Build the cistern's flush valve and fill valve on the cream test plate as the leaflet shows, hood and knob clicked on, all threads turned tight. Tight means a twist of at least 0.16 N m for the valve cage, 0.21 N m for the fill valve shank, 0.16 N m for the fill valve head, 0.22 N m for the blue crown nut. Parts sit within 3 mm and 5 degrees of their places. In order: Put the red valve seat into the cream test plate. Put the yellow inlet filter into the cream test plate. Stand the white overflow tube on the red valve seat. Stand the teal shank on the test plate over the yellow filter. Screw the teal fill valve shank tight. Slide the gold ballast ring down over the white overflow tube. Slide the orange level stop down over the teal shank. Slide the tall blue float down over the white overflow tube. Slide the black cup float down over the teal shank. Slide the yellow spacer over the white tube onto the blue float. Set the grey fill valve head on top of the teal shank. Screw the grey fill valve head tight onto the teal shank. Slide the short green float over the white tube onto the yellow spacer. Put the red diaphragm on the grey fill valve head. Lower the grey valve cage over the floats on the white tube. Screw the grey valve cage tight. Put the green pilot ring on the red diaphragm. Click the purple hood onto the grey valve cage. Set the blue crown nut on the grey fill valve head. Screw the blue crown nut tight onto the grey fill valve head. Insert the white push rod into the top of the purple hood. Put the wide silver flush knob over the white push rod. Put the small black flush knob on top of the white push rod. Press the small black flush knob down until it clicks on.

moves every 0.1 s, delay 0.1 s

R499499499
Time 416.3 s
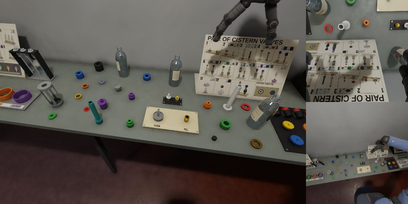C547 R582558384500600500403500523152t500408677i515590678m485590678e635455287 E513547

R498498499
R498495499e501498502
R499491499e501494502
R499487499e501490502
R498484499e501487502
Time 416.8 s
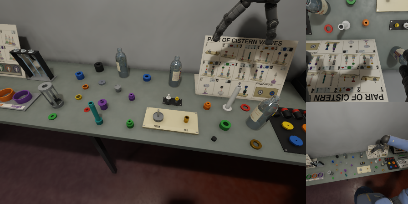C547 R582558384500600500403500523152t500408677i515590678m485590678e635455287 E513547

R498480499e501483502
R499477499e501481502
R499474499e500480501
R498473499e499480500
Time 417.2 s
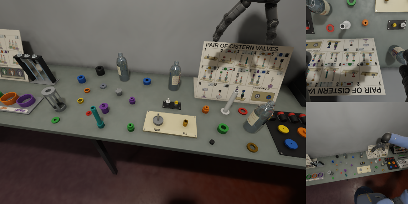C547 R582558384500600500403500523152t500408677i515590678m485590678e635455287 E513547

R498476499e500481501
R499479499e501482502
R499480499e501482502
R498479499e501482502
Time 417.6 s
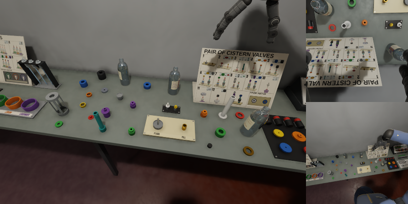C547 R582556384500600500403500523152t500408677i515590678m485590678e635454286 E513547

R498477499e501482502
R498479499e501483502
R499480499e501483502
R499481499e501483502
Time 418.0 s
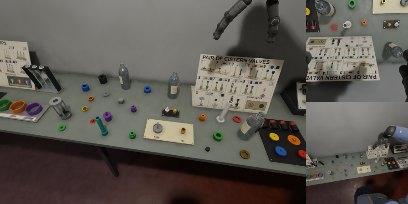C547 R582556384500600500403500523152t500408677i515590678m485590678e635454286 E513547

R498480499e501483502
R498480499e501483502
R498479499e501482502
R498478499e501482502
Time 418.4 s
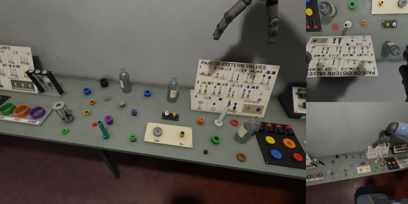C547 R582556384500600500403500523152t500408677i515590678m485590678e635454286 E513547

R498478499e501482502
R499479499e501482502
R499480499e501482502
R498478499e501482502
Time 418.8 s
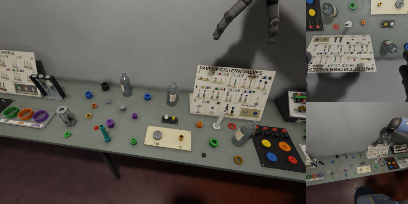C547 R582556384500600500403500523152t500408677i515590678m485590678e635454286 E513547

R498479499e501482502
R498478499e501481502
R498478499e501481502
R498477499e501481502
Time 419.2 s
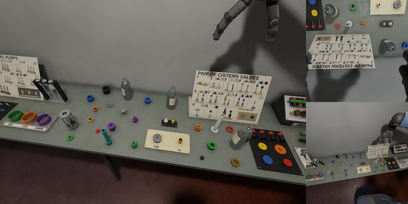C547 R582556384500600500403500523152t500408677i515590678m485590678e634454286 E513547

R499478499e501482502
R499479499e501482502
R498478499e501482502
R498479499e501482502
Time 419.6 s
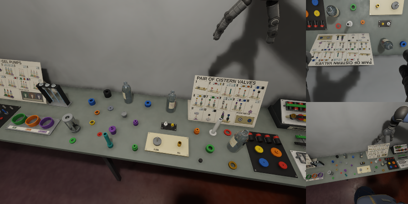C547 R582556384500600500403500523152t500408677i515590678m485590678e634454286 E513547

R498478499e501482502
R498479499e501482502
R498480499e501482502
R498479499e501482502
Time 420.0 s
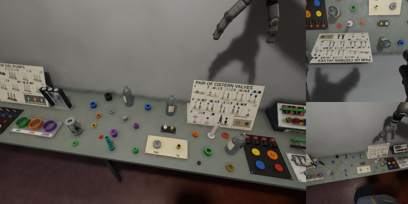C547 R582556384500600500403500523152t500408677i515590678m485590678e634454286 E513547

R498480498e502483502
R498484498e503484503
R498488499e502488503
R498491499e501493503
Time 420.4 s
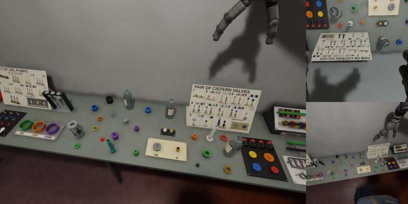C547 R582557384500600500403500523152t500408677i515590678m485590678e635455286 E513547

R499495499
hold
hold
hold
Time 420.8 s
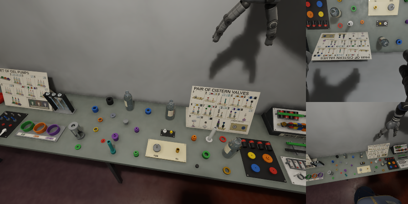C547 R582558384500600500403500523152t500408677i515590678m485590678e635455287 E513547

R490498497
R481498496499500500500
R467499495498499500500
R454500493498499500500e482498517
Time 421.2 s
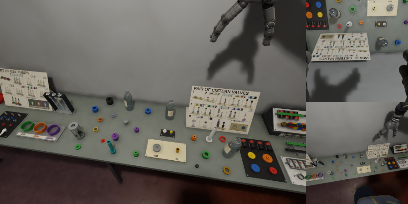C547 R579558383500600499403500523152t500408677i515590678m485590678e633455288 E513547

R443500491497499501500e477497520
R437500490496499501500e473498523
R435501489496498501500e471500525
R436501489496498501500e471501524
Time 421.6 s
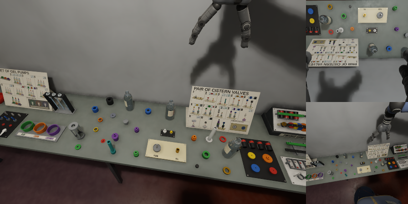C547 R556559380500600495402501521152t500408677i515590678m485590678e623453296 E513547

R436500489496499502500e469502524
R434500489496499502500e467503525
R435501489496499501500e465505525
R435501489496499501500e463506525
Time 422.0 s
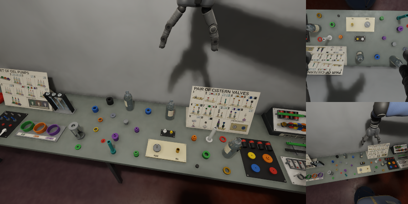C547 R528560375499599489402501519152t500408677i515590678m485590678e608453306 E513547

R434501490496498502500e462506524
R434501490497498502500e461507523
R435501489497499501500e458508522
R435501489496499501500e456509520
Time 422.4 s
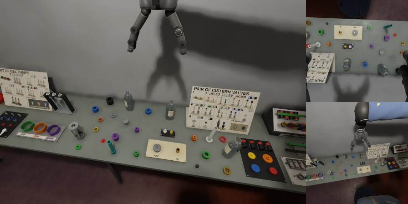C547 R500561370498599484401501517152t500408677i515590678m485590678e590454316 E513547

R435501489496499502500e454510519
R436501490497499502500e454511517
R442501491497499501500e456510514
R450501492497499501500e461509510
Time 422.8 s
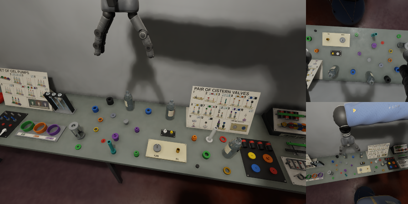C547 R472561366498597478401501515152t500408677i515590678m485590678e569457323 E513547

R464501493498499501500
R478500495499499501500
R491499497
hold
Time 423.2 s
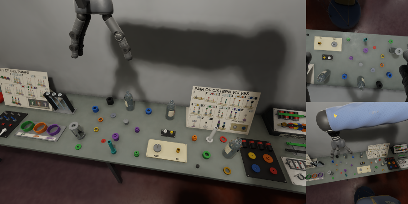C547 R457562363498597475401501513152t500408677i515590678m485590678e555459325 E513547

hold
hold
hold
hold
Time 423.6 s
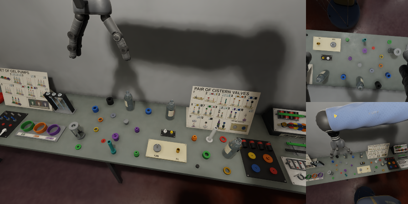C547 R456562363497597474401500513152t500408677i515590678m485590678e555460326 E513547

R498498498
R498498497
hold
hold
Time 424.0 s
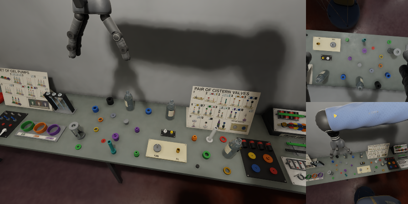C547 R456562363497597475401500513152t500408677i515590678m485590678e555460325 E513547

hold
R505501497
R512503494502500500500
R523506490503500500500
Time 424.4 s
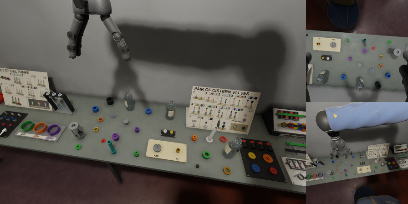C547 R457562362497597475401501513152t500408677i515590678m485590678e556460326 E513547

R534509486504500499500
R544513482506501499500e547499495
R550515480507501499500e553499491
R553516479507500499500e555501490
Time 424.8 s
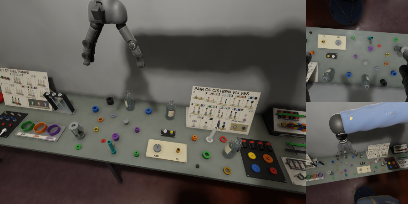C547 R471567357498598481401500514152t500408677i515590678m485590678e573460325 E513547

R553516479506500499500e553502488
R551516480506500498500e550502486
R550516480506500498500e548503484
R543514482505500498500e541503484
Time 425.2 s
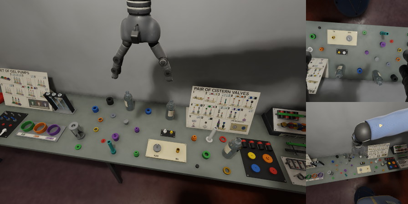C547 R494575349499600492401500514152t500408677i515590678m485590678e596460319 E513547

R535511485505500499500e534503486
R524507490503500499500e524503490
R514504493502500499500
R505502497
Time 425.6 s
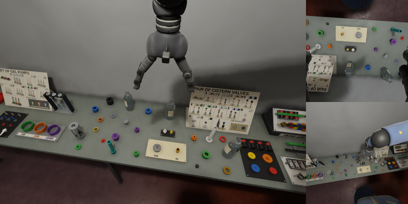C547 R511580344499600499401499515152t500408677i515590678m485590678e611461313 E513547

hold
hold
hold
R500499499
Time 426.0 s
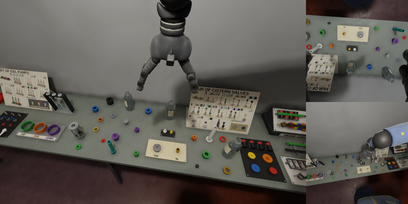C547 R513581343500600500401500515152t500408677i515590678m485590678e613461312 E513547

hold
R499500500
hold
hold
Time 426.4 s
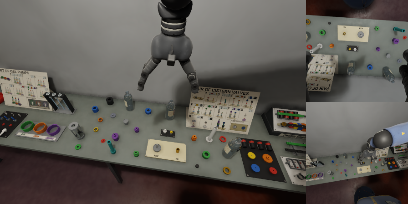C547 R513581344500600500401500515152t500408677i515590678m485590678e613461312 E513547

hold
hold
hold
B500502500
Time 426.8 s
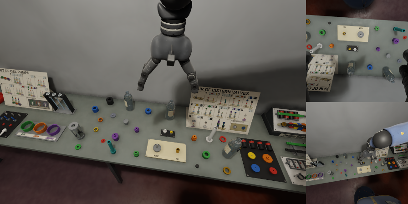C547 R513581344500600500401500515152t500408677i515590678m485590678e613462312 E513547

B499508500
B498517500
B497526500
B496535500
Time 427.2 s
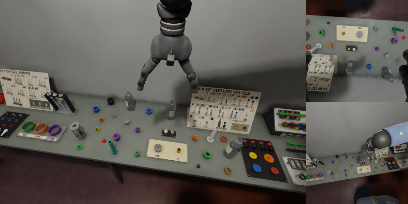C547 R512581344500600500401500515152t500408677i515590678m485590678e611462313 E513547

B495542500
B495549500
B494555500
B493560500
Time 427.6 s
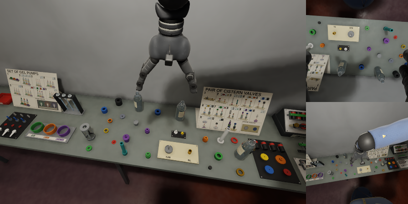C547 R512581344500600500401500514152t500408677i515590678m485590678e612461313 E513547

B493564501
B493566501
B493568500
B492569500
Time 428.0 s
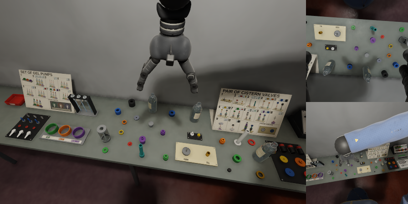C547 R512581344500600500401500515152t500408677i515590678m485590678e612461313 E513547

B492567500
B493564500
B493562500
B494557501
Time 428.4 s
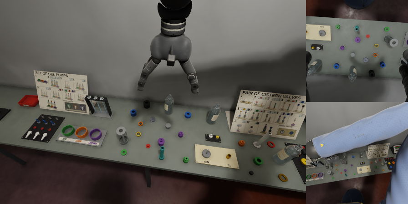C547 R513581344500600500401500515152t500408677i515590678m485590678e614462312 E513547

B494552501
B495545500
B496537500
B497530500
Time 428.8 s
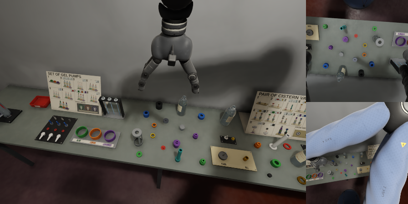C547 R514581344500600500401500515152t500408677i515590678m485590678e615462312 E513547

R501499499500500500500 B498522500
B499512500
hold
hold
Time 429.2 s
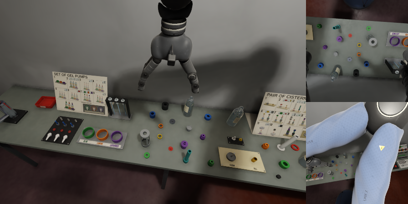C547 R514581344501600500401501515152t500408677i515590678m485590678e615461312 E513547

hold
hold
hold
R495499499
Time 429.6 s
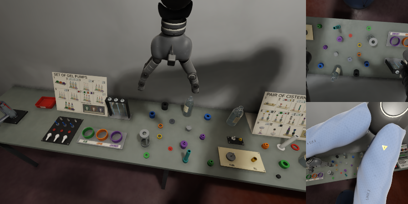C547 R513581344500600500401500515152t500408677i515590678m485590678e613462312 E513547

hold
hold
hold
E495502
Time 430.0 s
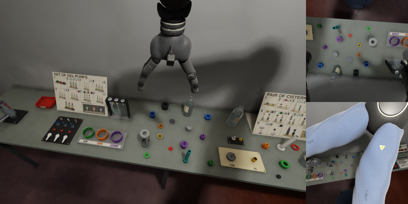C547 R513581344500600500401500515152t500408677i515590678m485590678e613461312 E513547

R498499499 E474507
E442516
E412524
E395529
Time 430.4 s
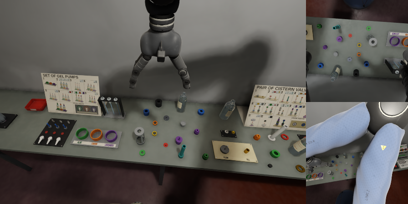C549 R502580345500600500400500505152t500408677i515590678m485590678e604461323 E508549

E398528
E420522
hold
hold
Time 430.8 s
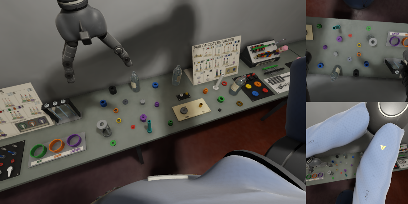C556 R454578336500600500407500463152t500408677i515590678m485590678e557459359 E483556

hold
hold
hold
hold
